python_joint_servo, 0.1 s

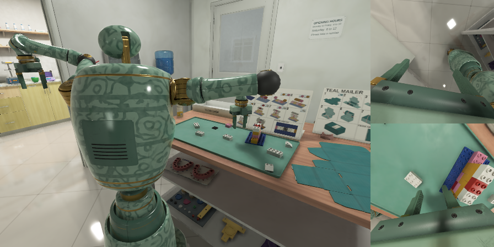R joints 76 111 -77 119 -115 91 -31, 303 -533 91, 0 -1 -100, 22 -98 1, 48. L joints 124 12 63 99 13 136 8, 252 580 335, 0 0 -100, 0 -100 0, 110. Torso joints 246. Base. Camera -642 -295 453, 94 7 -34, 7 -100 -2
right.servo_j([1.334, 1.931, -1.339, 2.069, -2.010, 1.593, -0.541])
right.gripper.move(0.048)
left.servo_j([2.160, 0.210, 1.097, 1.735, 0.228, 2.373, 0.147])
left.gripper.move(0.110)
torso.move(0.246)
base.move(0.000, 0.000, 0.000)

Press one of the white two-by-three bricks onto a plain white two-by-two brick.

right.servo_j([1.310, 1.905, -1.358, 2.125, -2.030, 1.542, -0.593])
